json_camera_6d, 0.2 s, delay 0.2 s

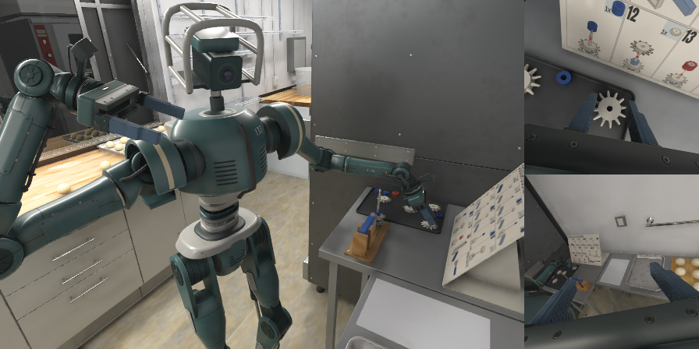R -165 -88 519, 95 32 8, -9 49 -87, 110. L 626 163 1122, 56 83 8, -45 38 -81, 44. Base. Camera 677, -5 -91 -41
{"right": {"position": [-0.165, -0.088, 0.519], "rotation": [0.315, -0.814, -0.489, -0.088, 0.488, -0.868], "gripper": 0.110}, "left": {"position": [0.626, 0.163, 1.122], "rotation": [0.700, -0.419, -0.579, -0.447, 0.375, -0.812], "gripper": 0.044}, "base": [0.000, 0.000, 0.000]}

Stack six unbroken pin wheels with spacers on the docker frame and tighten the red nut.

{"right": {"position": [-0.165, -0.088, 0.520], "rotation": [0.314, -0.814, -0.489, -0.088, 0.488, -0.868], "gripper": 0.110}, "left": {"position": [0.626, 0.176, 1.128], "rotation": [0.700, -0.419, -0.579, -0.447, 0.376, -0.812], "gripper": 0.044}, "base": [0.000, 0.000, 0.000]}
